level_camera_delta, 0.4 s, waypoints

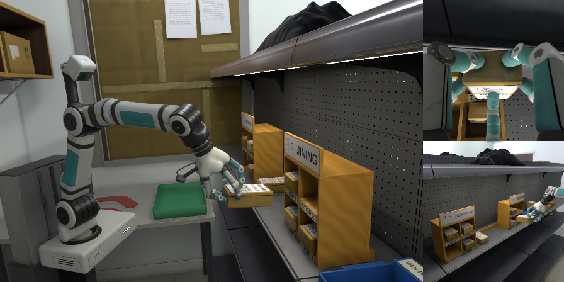R 34 322 794, 43 89 15, 55 -39 74, 57, tips 0 -32 144, 31 -12 144, 28 34 147, -20 27 144, -42 -17 146. Base. Camera 479, -1 21 98, 100 6 0

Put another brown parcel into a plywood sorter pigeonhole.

R534478414501513483485t500501499i494503497m489487495r503496499l516507495 B500500500
